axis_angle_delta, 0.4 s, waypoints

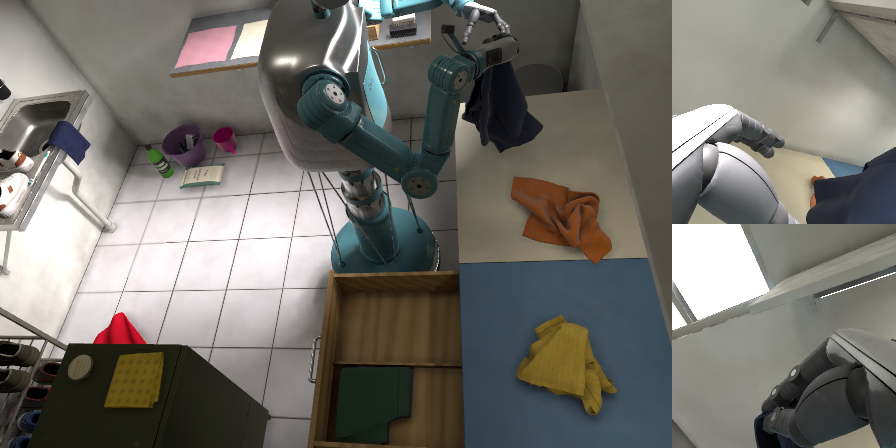R 461 -71 1291, 10 91 -41, 100 -9 4, 0, tips 13 39 124, 22 48 125, 3 48 125. L 444 202 1091, -6 -96 -29, -100 6 1, 96, tips 15 12 123, 21 -106 124, 4 -106 125. Base. Camera 355 -1155 2121, -24 56 -79, 97 9 -24

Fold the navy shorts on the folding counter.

right position: 0.5 0.1 -0.2; rotation: -0.95 -0.05 -0.29 7.8; thumb: 0.7 4.1 -2.4; index: -0.5 -2.8 -1.7; middle: 0.2 -1.4 -0.8
left position: 0.3 -0.5 -0.7; rotation: -0.79 0.18 -0.59 1.4; thumb: 0.0 -0.2 0.1; index: 0.0 0.2 0.1; middle: 0.0 0.2 0.0
base: 0.0 0.0 0.0
